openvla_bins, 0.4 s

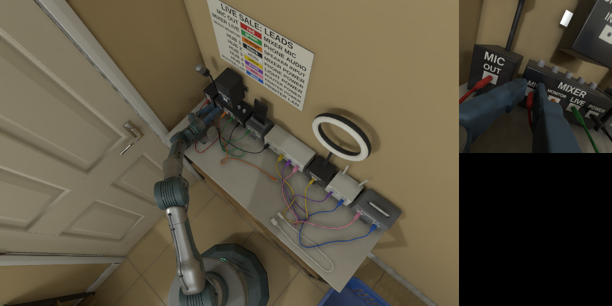R -61 -221 1341, 71 -67 22, 68 57 -45, 16. Base. Camera 2046, -14 -37 -92

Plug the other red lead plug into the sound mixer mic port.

128 130 131 117 118 132 45 128 128 128
